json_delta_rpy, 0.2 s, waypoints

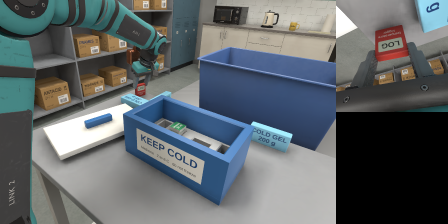R 747 325 59, 6 41 -91, -99 16 0, 49. Camera 134 -327 399, 69 54 -48, 64 -77 4

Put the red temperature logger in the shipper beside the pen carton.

{"arm": {"position": {"x": -0.5, "y": -1.9, "z": 13.3}, "rotation": {"roll": -0.1, "pitch": 0.1, "yaw": -1.0}, "grip": 0.40}}
